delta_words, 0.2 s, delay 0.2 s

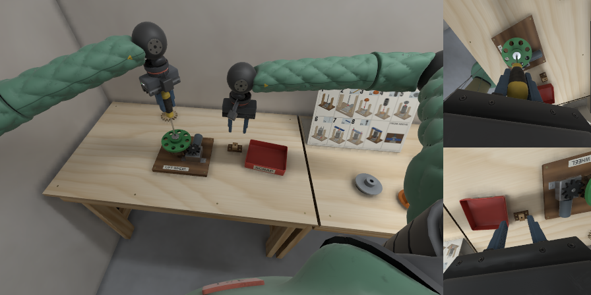R 60 523 537, 0 100 0, -99 0 11, 42. L -185 427 554, 2 100 0, 71 -1 70, 29. Base. Head -18 49. Camera 720, 0 76 65, 100 0 0

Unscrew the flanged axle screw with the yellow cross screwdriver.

R right 0 L down 1 near 1 ccw 35 close 28 B500500500 E501500
